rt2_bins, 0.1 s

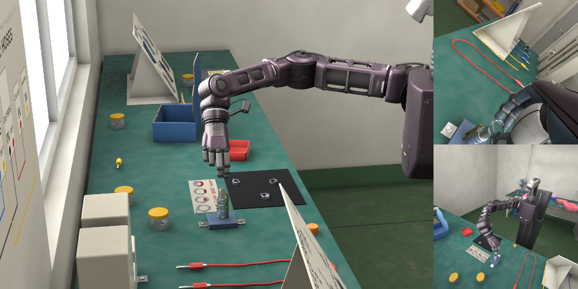R 548 50 137, -1 0 -100, -17 99 0, 14, tips 12 23 105, 21 51 106, 5 50 106, -8 35 50, -18 34 45. Base. Camera 332 1583 819, 14 -92 -37, -99 -14 -2

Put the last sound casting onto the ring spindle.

0 128 129 127 128 128 130 254 128 128 128 128 128 128 128 128 128 128 128 128 128 128 128 128 128 128
